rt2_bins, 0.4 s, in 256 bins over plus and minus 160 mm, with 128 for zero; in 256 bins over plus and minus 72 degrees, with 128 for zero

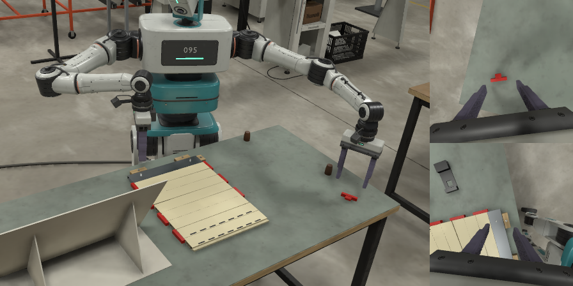R 358 -193 99, 0 0 -100, -100 2 0, 64. L 565 497 73, -1 -1 -100, -68 -73 2, 82. Base. Camera 1817 -356 1006, -83 24 -50, 23 97 8

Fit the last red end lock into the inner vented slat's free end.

0 128 128 128 128 128 128 127 132 131 118 128 128 127 93 128 128 128
